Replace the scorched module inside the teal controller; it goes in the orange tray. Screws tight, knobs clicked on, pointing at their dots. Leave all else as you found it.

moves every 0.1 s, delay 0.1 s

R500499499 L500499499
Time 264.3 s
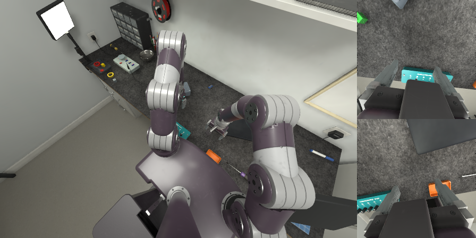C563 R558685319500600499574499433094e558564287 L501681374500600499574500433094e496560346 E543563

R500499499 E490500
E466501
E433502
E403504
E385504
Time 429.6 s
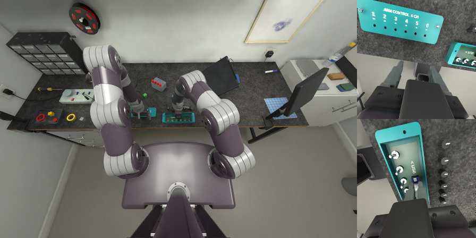C564 R501709356503600500497500600011e514588329 L442691343500600500600500501068e443565330 E500564

R498505499500500502500
R498507499
R499507499500500502500
R499507499
hold
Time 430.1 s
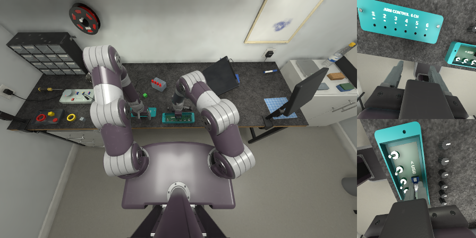C564 R501710356501600500497500600011e515589330 L442691343500600500600500501068e443565331 E500564

hold
R500505499
R500507499500500501500
R500508499
R500509499500500501500
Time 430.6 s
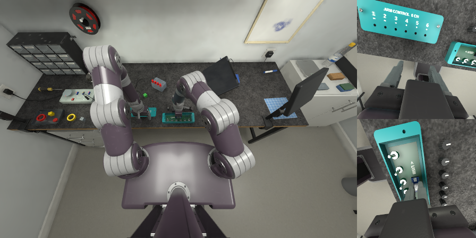C564 R501710357501600500497500600011e515590330 L442691344500600500600500501068e443565331 E500564

R500509499
R500509499
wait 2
R500502499
R500497499
R500496499
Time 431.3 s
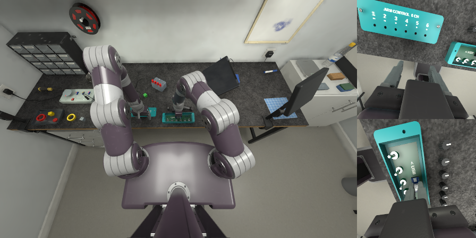C564 R501710356501600500497500600011e515589329 L442691343500600500600500501068e443565330 E500564

R500496499
hold
hold
hold
hold
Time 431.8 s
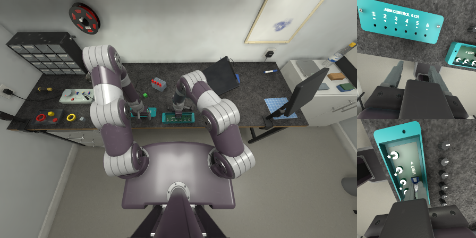C564 R501709356500600500497500600011e515588329 L442691343500600500600500501068e443565330 E500564

R501501499 L495499508500516500504
R501503499500500500512 L488499517500533500509
R501502499 L486500520500538500500
R501497499 L486500520500538501506
R501480499 L486499520501538501500
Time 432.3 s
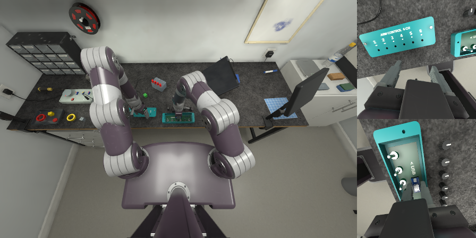C564 R501710356500600500497500600023e516589329 L436691352500600500586500449083e440567331 E500564

R502463499500501500500 L486499520500539501505
R506459500500508500500 L487498520500539501500
R511463502499517501507 L487499520501538500505
R517477505499526501500 L486501520501538500500
R522491507499534501504 L487506519500536501500
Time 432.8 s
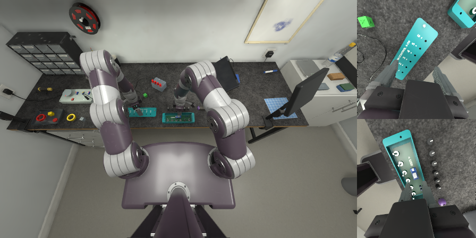C564 R506692358499600500522500598030e521574326 L428692364501600500528500404093e435572333 E500564

R523498507499537501500 L491518514500525501500
R523500507499537500504 L495528507501514500500
R523500506500536500500 L499519502501506500500
R523499506500537500504 L500506499
R523498506499537501500 L501500498
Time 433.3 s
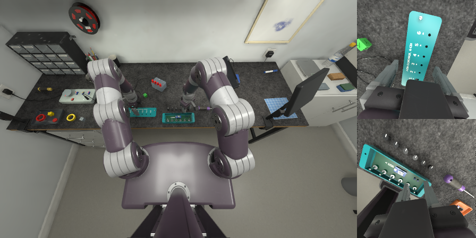C564 R518692361499600500581501559042e530573328 L425701368501600499501499400093e433581336 E500564

R523499507499536501504
R523500507500536500500
R523500507500536500505
R523499507499536501500
R522499507499536501504
